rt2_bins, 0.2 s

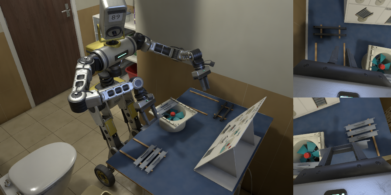R 480 -190 995, 50 -3 -87, -6 -100 0, 59. L 578 220 1013, 49 -10 -86, -20 -98 0, 22. Base. Camera 1047 -948 1810, -51 64 -58, 79 61 -1

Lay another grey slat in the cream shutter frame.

0 127 165 128 128 128 123 127 128 128 128 128 128 128 204 128 128 128
